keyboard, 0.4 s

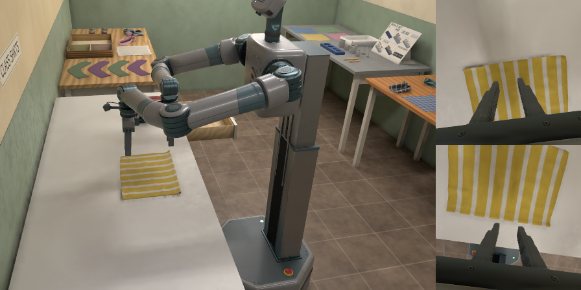R -178 878 1599, 0 100 0, -25 0 97, 39. L -350 878 1504, -7 100 -1, -24 0 97, 40. Base. Camera 1805, 2 49 87, 100 -4 0

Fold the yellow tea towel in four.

R> f33 s7 e1 L> a3 f32 w5 l1
